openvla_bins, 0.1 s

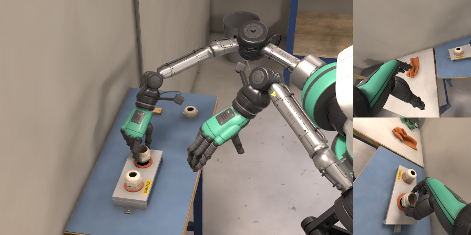R -104 104 1773, 3 79 61, -50 54 -68, 27, tips 15 18 124, 15 74 125, 6 45 63, -10 42 56, -22 42 51. L 92 86 1354, 3 79 61, 96 -20 21, 96, tips 15 12 123, 21 -106 124, 4 -106 125, -13 -107 122, -28 -104 102. Camera 1243, -3 -79 -61

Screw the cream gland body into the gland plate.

128 129 129 128 128 128 31 128 128 128 128 128 128 128 128 128 128 128 128 128 128 128 128 128 128 128 128 128 255 128 128 128 128 128 128 128 128 128 128 128 128 128 128 128
